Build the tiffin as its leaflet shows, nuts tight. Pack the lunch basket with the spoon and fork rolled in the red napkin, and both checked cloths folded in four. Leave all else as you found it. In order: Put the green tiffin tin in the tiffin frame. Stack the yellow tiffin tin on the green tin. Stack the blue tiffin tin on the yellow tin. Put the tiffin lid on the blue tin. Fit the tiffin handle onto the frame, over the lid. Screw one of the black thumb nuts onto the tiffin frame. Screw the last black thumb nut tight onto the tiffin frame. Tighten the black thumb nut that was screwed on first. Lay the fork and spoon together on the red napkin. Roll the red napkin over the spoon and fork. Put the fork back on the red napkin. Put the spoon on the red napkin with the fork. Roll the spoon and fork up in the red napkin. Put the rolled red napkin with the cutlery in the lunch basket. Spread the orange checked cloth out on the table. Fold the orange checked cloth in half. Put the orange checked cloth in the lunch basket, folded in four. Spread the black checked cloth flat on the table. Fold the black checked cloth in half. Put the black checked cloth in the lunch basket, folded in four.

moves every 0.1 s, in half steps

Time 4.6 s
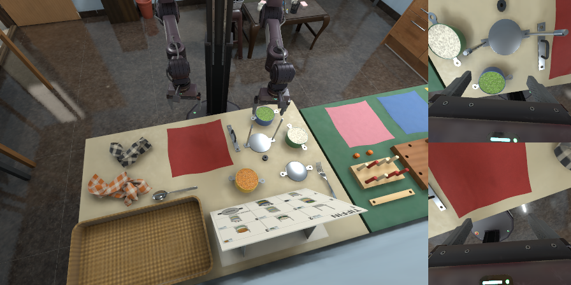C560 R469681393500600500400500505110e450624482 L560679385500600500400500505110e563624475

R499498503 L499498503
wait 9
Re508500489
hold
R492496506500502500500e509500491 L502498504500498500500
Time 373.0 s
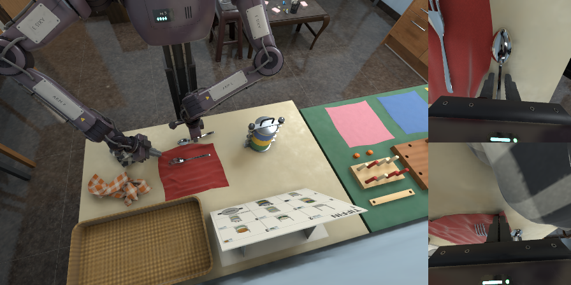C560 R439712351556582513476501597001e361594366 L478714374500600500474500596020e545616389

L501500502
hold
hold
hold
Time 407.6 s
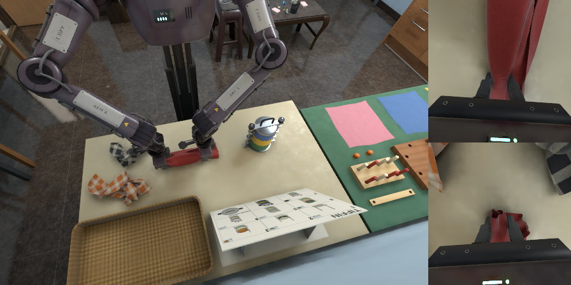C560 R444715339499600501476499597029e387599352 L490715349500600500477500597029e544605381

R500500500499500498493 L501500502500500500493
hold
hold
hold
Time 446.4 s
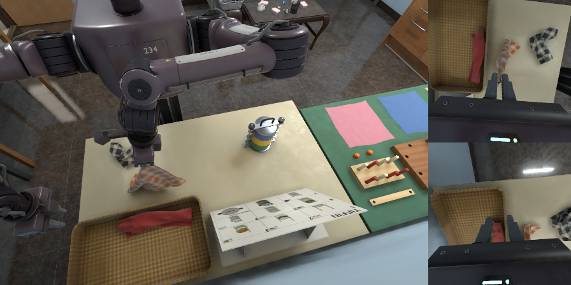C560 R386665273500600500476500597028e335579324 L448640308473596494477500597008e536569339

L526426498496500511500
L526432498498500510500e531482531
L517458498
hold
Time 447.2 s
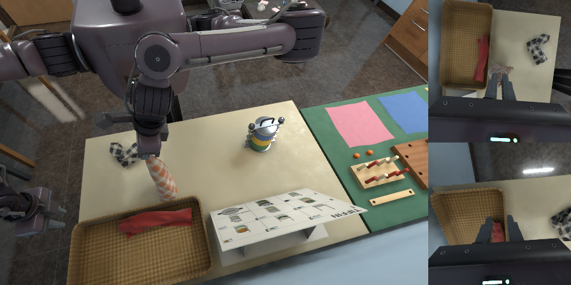C560 R386665273500600500477500597028e335579324 L453627307467594492477500597008e543565346

hold
L504500503
hold
hold
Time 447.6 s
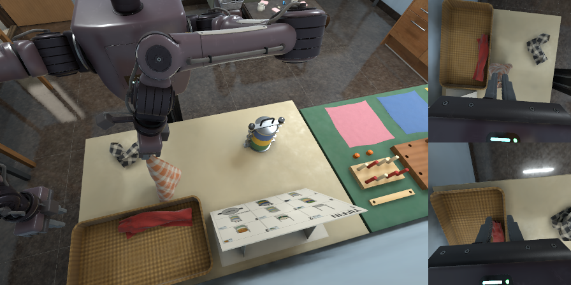C560 R386665273500600500476500597028e335579324 L453627307467594492477500597008e543565346

hold
hold
hold
hold
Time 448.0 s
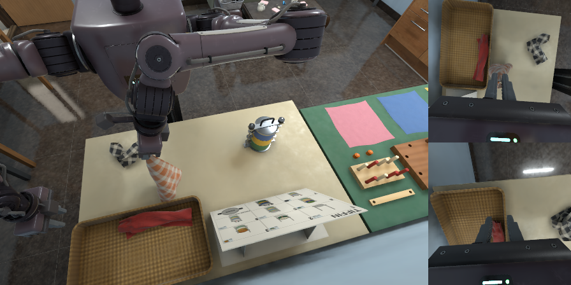C560 R386665273500600500476500597028e335579324 L453627307467594492477500597008e543565346

hold
hold
R501492502 L502492504
R502478504e503480496 L502478504e500482500
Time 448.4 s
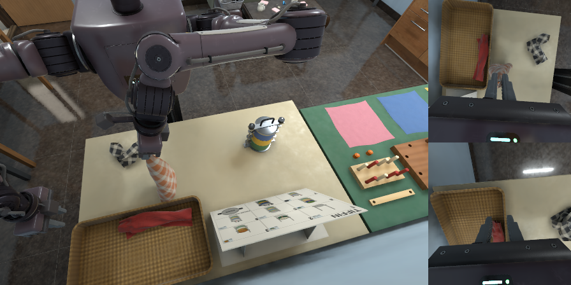C560 R386665273500600500476500597028e335579324 L453627307467594492477500597008e543565346

R502462504e503462496 L502462504e500466500
R502450504e503456496 L502452504e500458500
R502448504e503458496 L502450504e498458501
R501458502e504460496 L502458504e499462498
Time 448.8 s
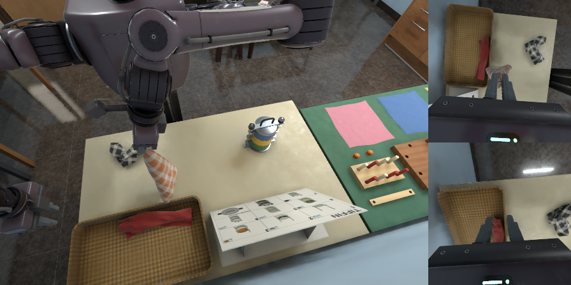C560 R386655273500600500476500597028e335570324 L453617307467594492476500597008e543556346

R501462502e504460496 L500462504e499464498
R501464502e504462496 L501464502e499466498
R502464504e503464496 L501464502e499466498
R502464504e503464496 L502466504e501466497
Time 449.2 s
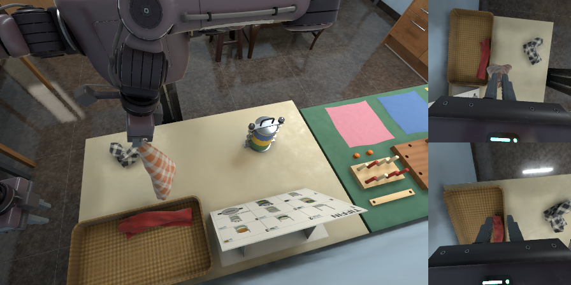C560 R386647273500600500476500597028e335562324 L453609307467594492476500597008e543548346

R502466504e504464494 L502468504e501466497
R502474504e504466494 L502476504e501470497
hold
L502498504
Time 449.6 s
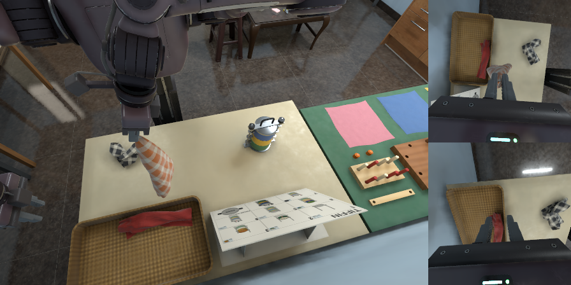C560 R386642273500600500476500597028e335556324 L453604307467594492477500597008e543542346

hold
hold
hold
hold
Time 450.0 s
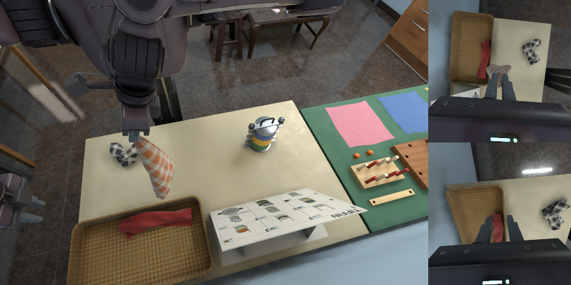C560 R386642273500600500476500597028e335556324 L453604307467594492476500597008e543542346

hold
R501498502
hold
B495501500
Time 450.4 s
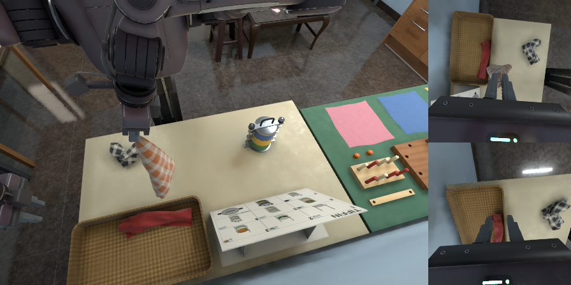C560 R386642273500600500476500597028e335556324 L453604307467594492477500597008e543542346

B484504500
B469509499
B456512499
B448514499
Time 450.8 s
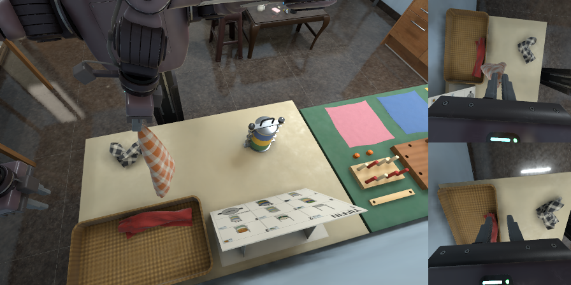C560 R386642285500600501477500597028e335556337 L453604318467594493477500597008e544542359

B445515500
B446515499
B452513499
B462510499
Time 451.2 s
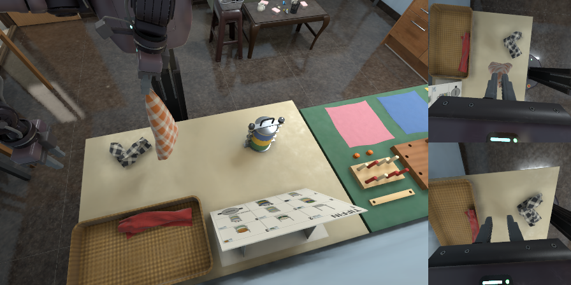C560 R387641312500600500477500597028e336556361 L454603346467594492477501597008e544542383

B475507500
B489503500
hold
hold
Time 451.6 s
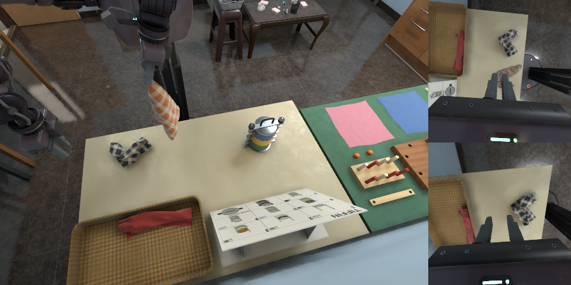C560 R387642318500600500477500597028e337556368 L454604352467594492477500597008e544542389

hold
hold
hold
hold
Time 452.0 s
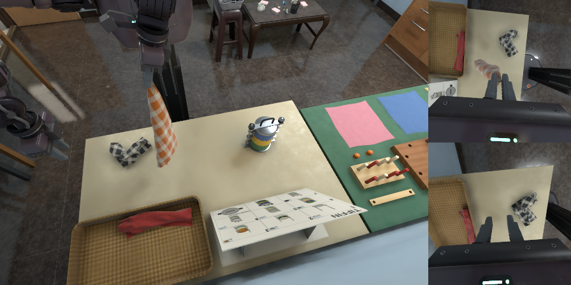C560 R387642317500600500477500597028e336556369 L454604351467594492477500597008e544542389

hold
hold
hold
hold
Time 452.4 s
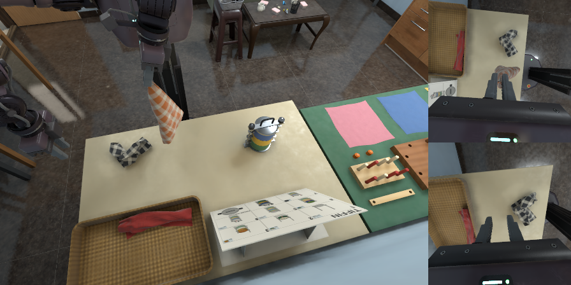C560 R387642317500600500477500597028e336556368 L454604351467594492477500597008e544542389

hold
hold
hold
hold
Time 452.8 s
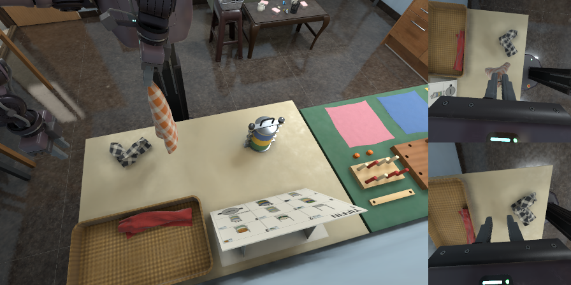C560 R387642318500600500477500597028e336556369 L454604352467594492477500597008e544542390

hold
hold
hold
hold
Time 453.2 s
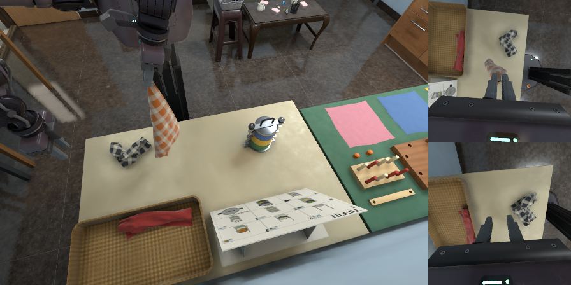C560 R387642317500600500477500597028e336556368 L454604351467594492477500597008e544542389

hold
hold
hold
hold
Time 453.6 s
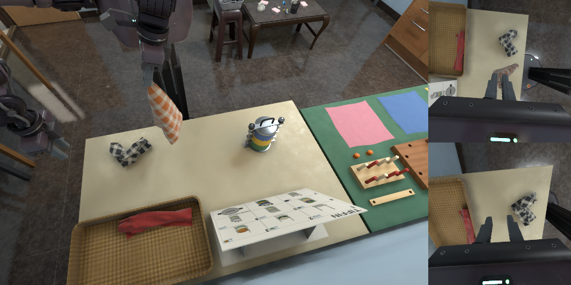C560 R387642317500600500477500597028e336556369 L454604351467594492477500597008e544542390

hold
hold
hold
hold
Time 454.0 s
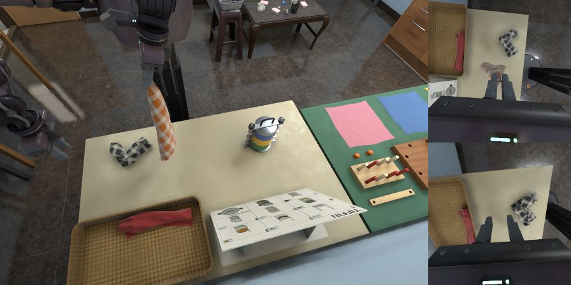C560 R387642317500600500477500597028e336556369 L454604351467594492477500597008e544542390

hold
hold
hold
hold
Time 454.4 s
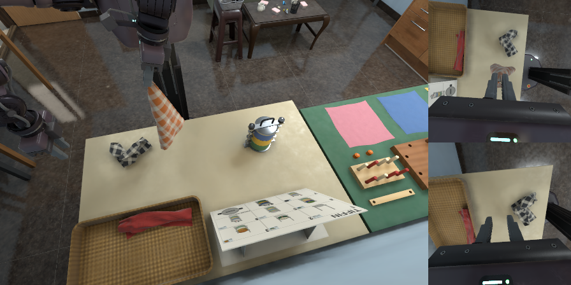C560 R387642317500600500477500597028e336556369 L454604351467594492477500597008e544542390

hold
hold
hold
hold
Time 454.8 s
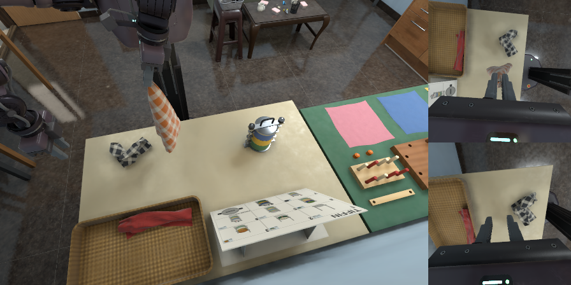C560 R387642317500600500477500597028e336556369 L454604351467594492477500597008e544542390

hold
hold
hold
hold
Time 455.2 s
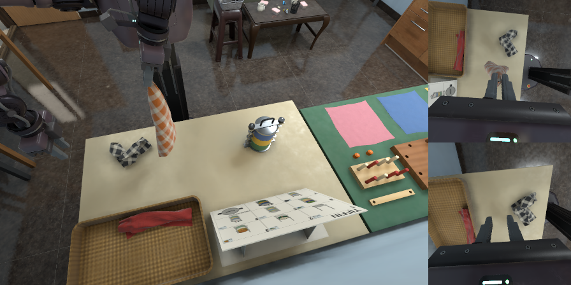C560 R387642317500600500477500597028e336556369 L454604351467594492477500597008e544542390

hold
hold
hold
hold
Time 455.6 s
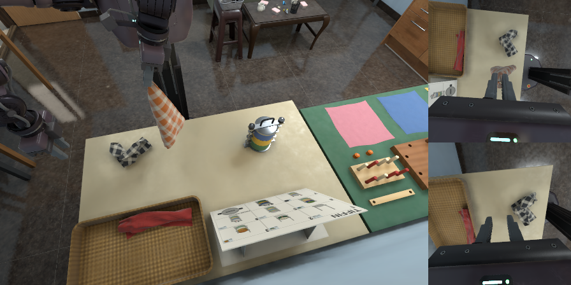C560 R387642317500600500477500597028e336556369 L454604351467594492477500597008e544542390

hold
hold
hold
hold
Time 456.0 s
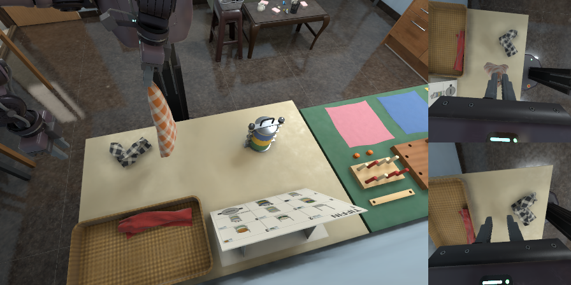C560 R387642317500600500477500597028e336556369 L454604351467594492477500597008e544542390

hold
hold
hold
hold
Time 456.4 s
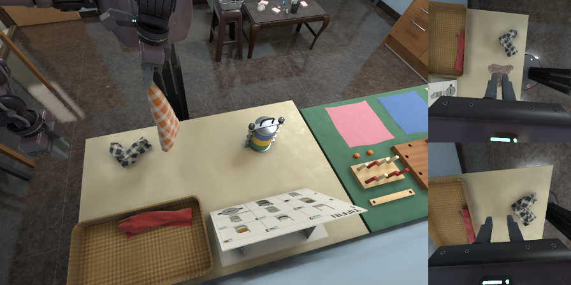C560 R387642317500600500477500597028e336556369 L454604351467594492477500597008e544542390

hold
hold
hold
hold
